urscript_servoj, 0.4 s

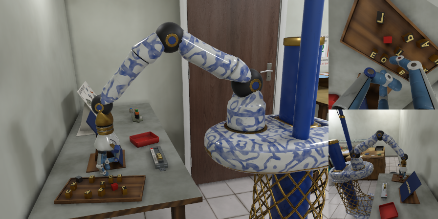R joints -5 53 -13 87 15 43 -7, 587 -40 63, 0 -1 -100, 99 -13 0, 36, tips 0 28 103, 21 13 147, -21 13 146. Torso joints 591. Base. Camera 536 836 523, -18 -95 -27, -98 20 -5
servoj([-0.0864, 0.9168, -0.2349, 1.5105, 0.2608, 0.7485, -0.1225])
rq_move(190)
set_thumb([0.000, 0.028, 0.103])
set_index([0.021, 0.013, 0.147])
set_middle([-0.021, 0.013, 0.146])
set_torso([0.591])
set_base([0.000, 0.000, 0.0000])

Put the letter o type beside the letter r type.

servoj([-0.0862, 0.9193, -0.2314, 1.5273, 0.2627, 0.7291, -0.1249])
set_thumb([0.000, 0.029, 0.102])
set_index([0.022, 0.013, 0.147])
set_middle([-0.022, 0.013, 0.146])
